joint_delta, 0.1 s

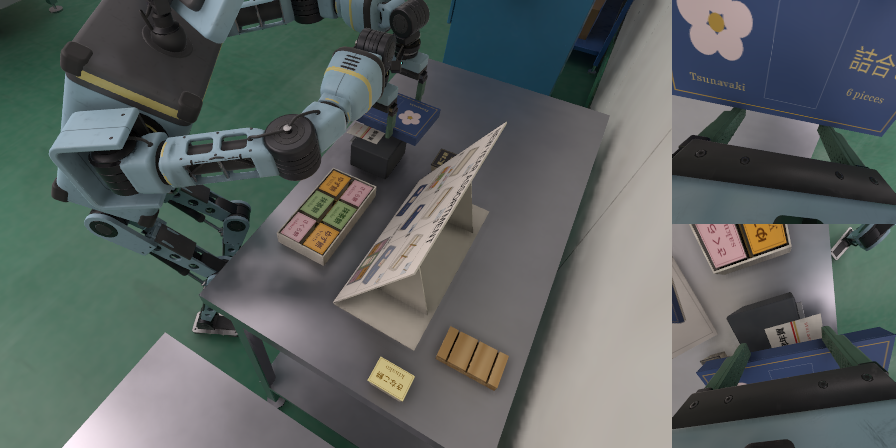R joints 126 3 -82 67 -88 99 7, 565 19 969, 0 0 -100, -84 55 0, 100. L joints 129 17 -88 57 93 -98 -82, 649 149 972, 1 2 -100, -84 55 0, 100. Torso joints 358. Base. Camera 501 -834 1677, -2 60 -80, 100 2 0

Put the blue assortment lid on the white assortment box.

R501499502499499495502500 L500499502505505499501499 B493496499
